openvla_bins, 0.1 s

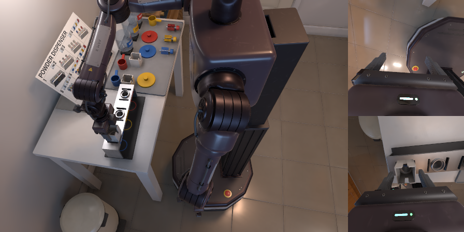R -258 57 1012, 6 49 87, 12 -87 48, 69. L 121 448 1277, 6 50 87, -2 -87 50, 110. Base. Camera 1807, -6 -50 -87

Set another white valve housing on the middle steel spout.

128 126 125 128 128 128 160 128 128 128 128 128 128 255 128 128 128
